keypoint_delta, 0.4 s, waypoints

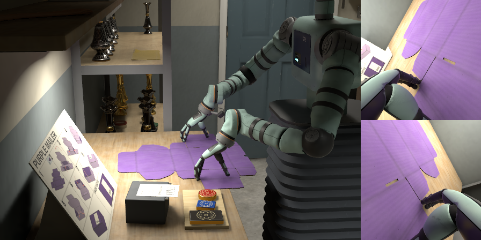R 61 635 1768, 7 98 19, -98 11 -18, 81, tips 13 -11 103, 18 89 104, 3 90 105. L 106 635 1394, 11 98 -17, 99 -11 2, 81, tips 13 11 103, 18 -90 104, 4 -89 106. Base. Camera 1452, 0 30 95, 100 0 0

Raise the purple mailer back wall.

R507473493492512454489498467t500500500i500500500m500499500 L476467484500503526500501517t500500500i500501500m500500500
